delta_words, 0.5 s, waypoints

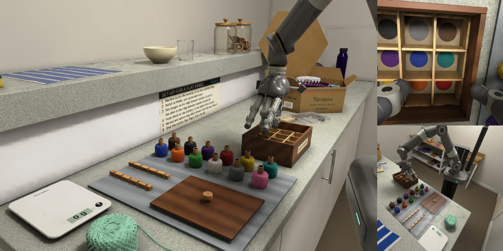R 285 324 978, -7 99 -9, -58 -11 -80, 77, tips 0 -51 176, 30 124 158, 0 49 178, -30 124 157. Base. Camera 442, 0 31 95, 100 1 0

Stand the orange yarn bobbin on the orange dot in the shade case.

R left 49 down 1 away 8 tipnear 1 tipleft 1 open 1t500499500i500501499m500501500r500500500 B500500500
